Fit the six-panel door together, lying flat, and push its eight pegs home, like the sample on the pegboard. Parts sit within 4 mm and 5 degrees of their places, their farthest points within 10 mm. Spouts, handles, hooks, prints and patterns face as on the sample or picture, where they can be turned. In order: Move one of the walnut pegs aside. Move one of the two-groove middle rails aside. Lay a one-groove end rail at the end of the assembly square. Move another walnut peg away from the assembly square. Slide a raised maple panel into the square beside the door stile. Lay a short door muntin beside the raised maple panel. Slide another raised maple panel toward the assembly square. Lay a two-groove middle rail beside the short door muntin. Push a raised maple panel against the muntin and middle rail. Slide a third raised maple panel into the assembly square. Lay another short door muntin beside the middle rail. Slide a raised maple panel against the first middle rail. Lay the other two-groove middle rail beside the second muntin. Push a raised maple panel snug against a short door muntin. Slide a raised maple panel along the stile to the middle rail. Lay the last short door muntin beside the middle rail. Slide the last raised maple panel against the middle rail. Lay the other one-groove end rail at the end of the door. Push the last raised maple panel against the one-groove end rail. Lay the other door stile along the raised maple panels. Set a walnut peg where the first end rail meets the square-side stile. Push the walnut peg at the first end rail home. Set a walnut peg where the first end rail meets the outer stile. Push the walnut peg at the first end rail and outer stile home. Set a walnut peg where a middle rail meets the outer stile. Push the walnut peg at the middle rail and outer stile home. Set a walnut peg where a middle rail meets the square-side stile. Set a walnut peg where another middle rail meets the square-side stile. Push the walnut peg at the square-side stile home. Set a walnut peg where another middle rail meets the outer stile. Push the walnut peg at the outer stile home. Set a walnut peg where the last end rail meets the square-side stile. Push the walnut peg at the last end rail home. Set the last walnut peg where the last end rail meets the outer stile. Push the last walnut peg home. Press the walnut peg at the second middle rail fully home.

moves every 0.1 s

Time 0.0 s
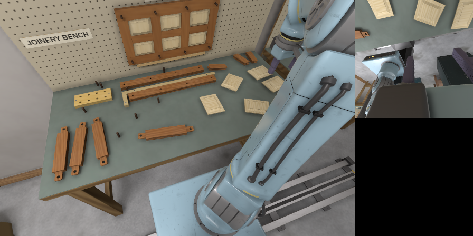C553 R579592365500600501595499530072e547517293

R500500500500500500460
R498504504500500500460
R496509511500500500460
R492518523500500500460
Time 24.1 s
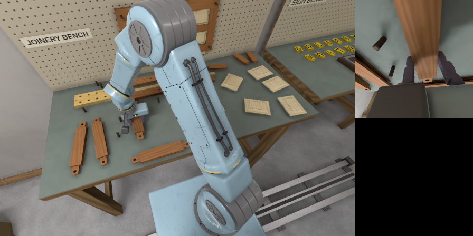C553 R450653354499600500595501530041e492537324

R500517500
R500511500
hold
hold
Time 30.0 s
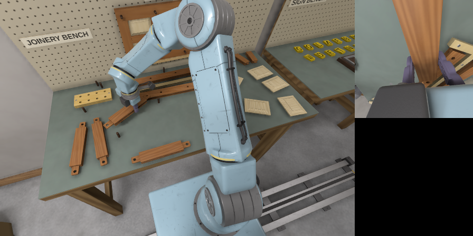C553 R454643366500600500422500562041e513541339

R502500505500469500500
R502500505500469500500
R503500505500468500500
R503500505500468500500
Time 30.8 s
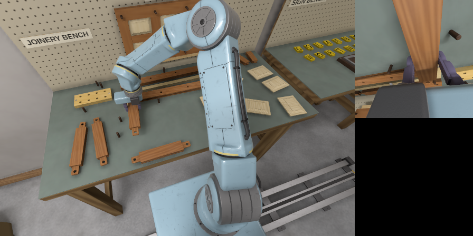C553 R456645370500600501403500475041e519547347

R500517501499494500500e498510509
R500511500
R500504499
hold
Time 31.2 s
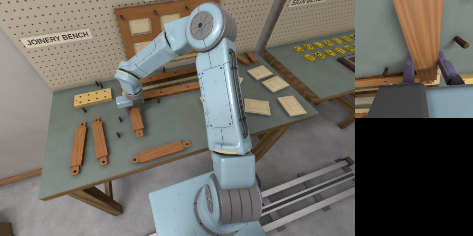C553 R456650370500600500405500470041e519550349

hold
R501507498500499500500
R501514497
R501518498499499500500
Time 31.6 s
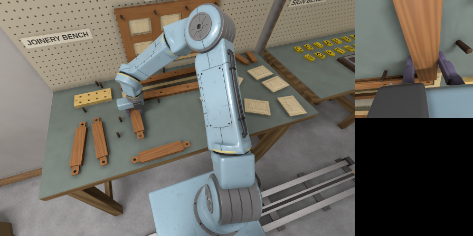C553 R457653369500600500405500469041e518552350

R501517499
R501511499
hold
hold
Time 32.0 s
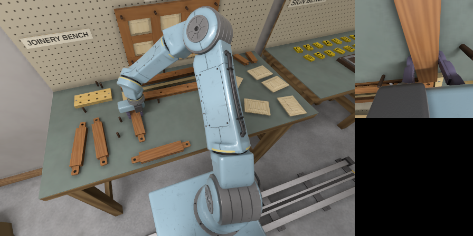C553 R456656369500600500405500469041e517553352

R501502500500500499500
R503496499
R509495495500500500500
R515496491
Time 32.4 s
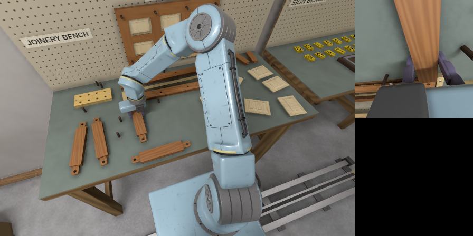C553 R459654368500600500405500468041e519551350

R515503492
R511507497
R505506503
R500503508
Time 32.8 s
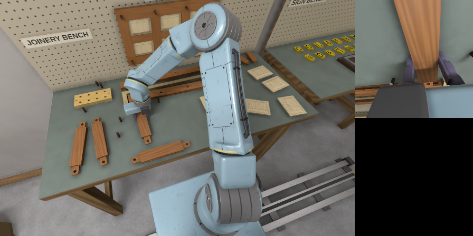C553 R463656367500600499405500469041e521551350

R496502512
R496501513
R496501512
R496501512
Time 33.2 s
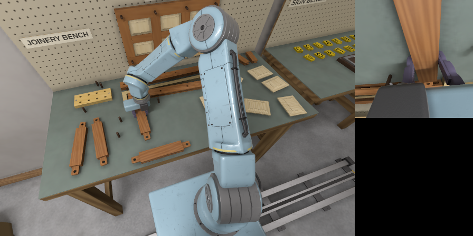C553 R462657372500600499405500469041e521553352

R497501508
hold
hold
R498500500
R497501496
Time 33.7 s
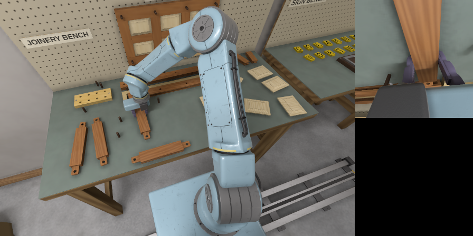C553 R462657372500600499405500468041e521553353

R493502494501501500500
R489503495501501500500
R492503498
R497502499
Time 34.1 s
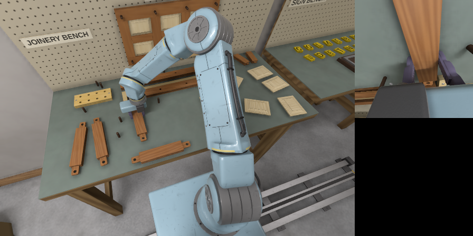C553 R458657370500600499405500469041e518554352

hold
hold
R499501504
R498501508
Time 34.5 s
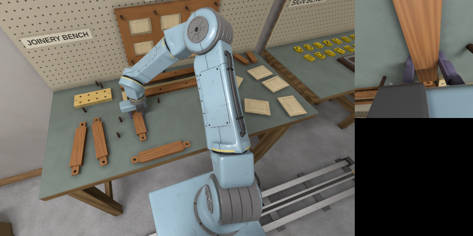C553 R458657370500600499405500469041e518554352

R497501511
R497501512
R496501514
R496501512
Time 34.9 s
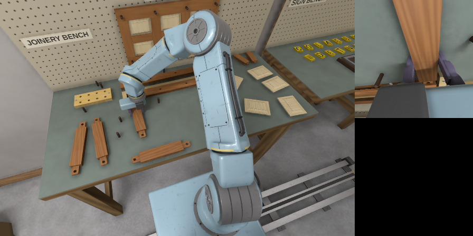C553 R457657374500600499405500469041e517556354

R496501512
R496501511
R497501508
hold
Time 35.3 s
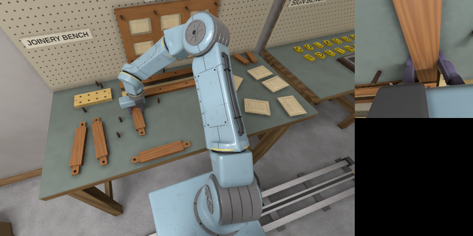C553 R456657377500600499405500469041e517557355

hold
R497501508
R496501512
R496501513
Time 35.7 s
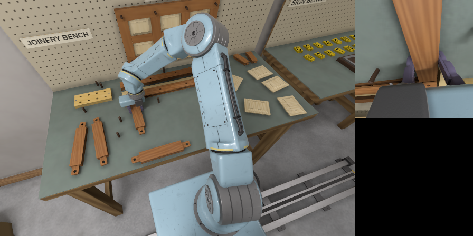C553 R456657379500600499405500469041e516558355

R496501512
R497501510
hold
hold
R497501505
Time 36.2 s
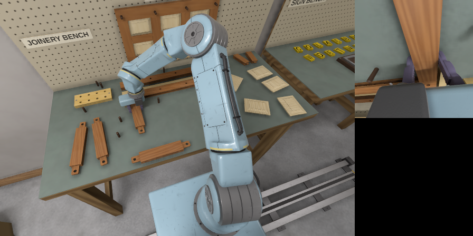C553 R455657380501600498405500469041e516559356

R497501502
R494501500e498501500
R491501499
R493501499
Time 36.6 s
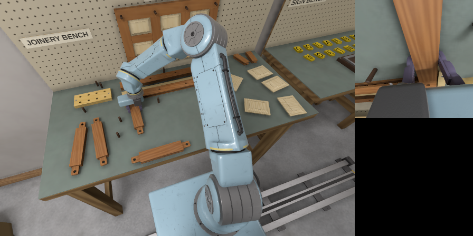C553 R454657378500600499405500469041e515559355

hold
hold
R499501500501500500510
R499501500501500500509
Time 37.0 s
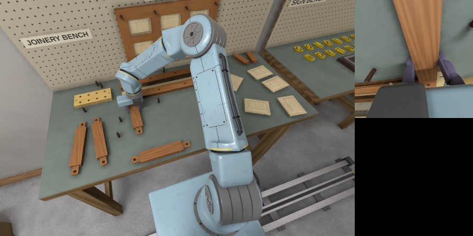C553 R454657378500600499405500470041e515559355

hold
R499500500
hold
hold
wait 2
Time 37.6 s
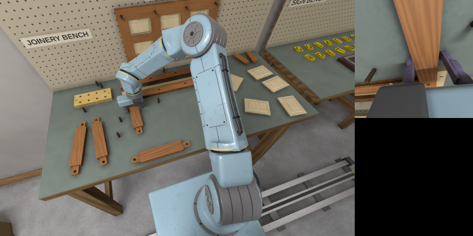C553 R454657378500600500405500470050e515558355

R500491500
R501481500500501500500
R505477501500508500500
R509480504500516500500
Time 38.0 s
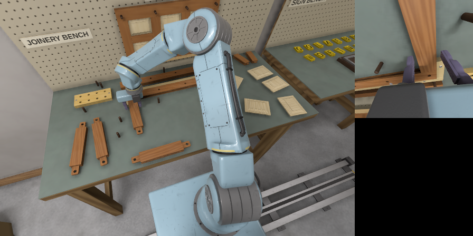C553 R455649379500600500403500477051e517554352

R512487505500524500500
R515494506500530500500
R516498506500532500500
R517498507500533500500
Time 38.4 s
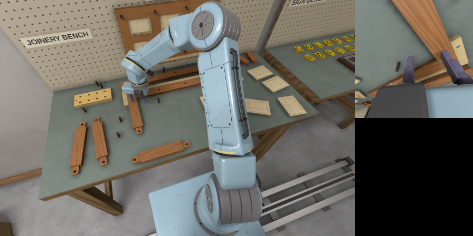C553 R461647381500600500401500516051e520549349

R517499506500533500500
R517499507500533500500
R517498506500533499500e506494496
R517498506500533499500
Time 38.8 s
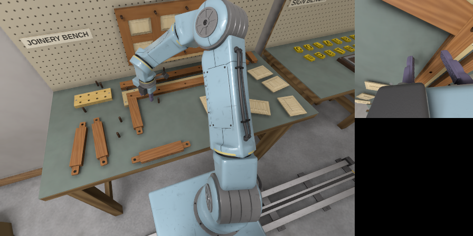C553 R469646384500600500426500567051e522547347

R516498506500532500500
R516498506500531500500
R514499506500528500500
R511499505500523500500
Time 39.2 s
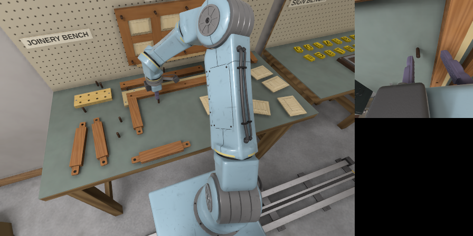C553 R476645387499600500462500593051e524544344

R506499502500512500500
hold
hold
hold
R500507501500500499469
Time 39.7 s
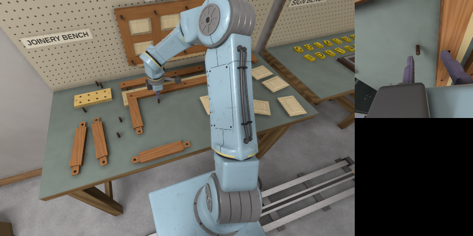C553 R477645387499600500469500595051e524543344

R500514502
R500517502501500499500
R500515501
R499509501
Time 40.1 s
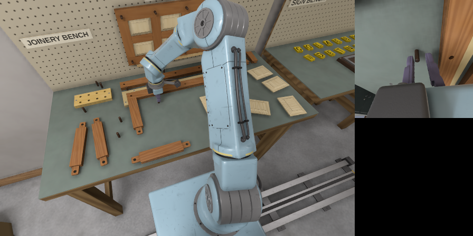C553 R477652388501600501469499595019e522546347

hold
hold
hold
R500500500500500500480
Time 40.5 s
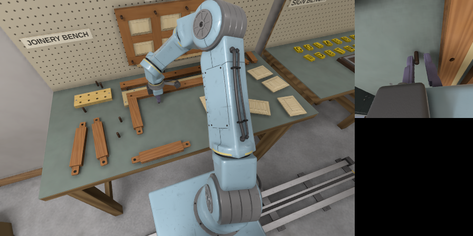C553 R477652388501600501469499595020e522547347

hold
hold
hold
hold
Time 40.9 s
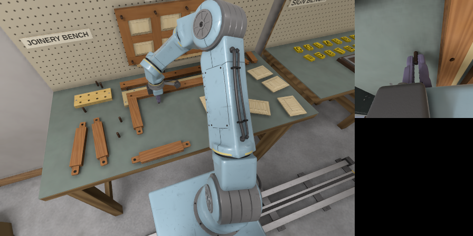C553 R477652388501600501469499595008e522547347

hold
hold
hold
R500492500
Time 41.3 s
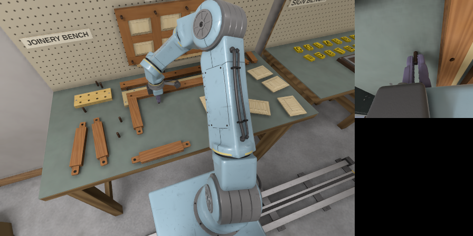C553 R477652388501600501469499595008e522547347

R499483499
R492479496
R483481493
R469488486
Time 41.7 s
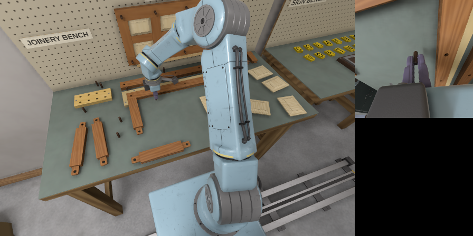C553 R473644386501600501469499595008e521543343

R457496480
R449501477
R448503476500500499500
R452508477
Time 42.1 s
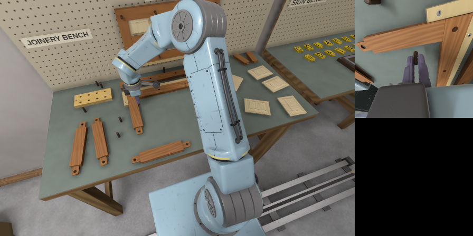C553 R452644377501600501469500595008e507545341

R457513480
R469513486
R481511491
R492512496
